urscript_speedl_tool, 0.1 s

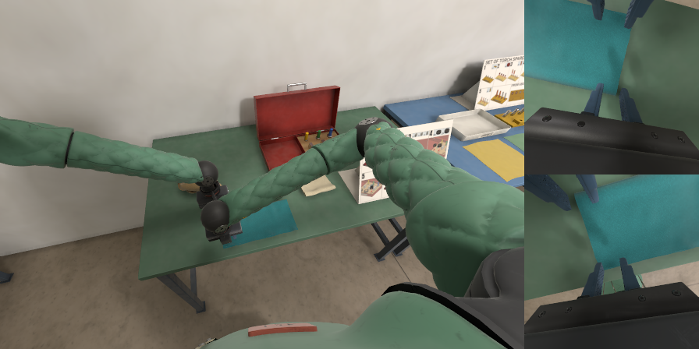R -118 747 345, 4 99 16, 97 -8 24, 30. L -165 748 445, 11 99 -12, -97 7 -25, 30. Base. Head -14 49. Camera 794, 0 76 65, 100 0 0

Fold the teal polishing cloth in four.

speedl(in_tool([0.001, -0.045, 0.016, 0.00, 0.00, 0.00]), a=5) # right
rq_move(186) # right
speedl(in_tool([0.004, 0.008, 0.017, 0.00, 0.00, 0.00]), a=5) # left
rq_move(186) # left
set_base([0.000, 0.000, 0.00])
set_head([0.00, 0.00])
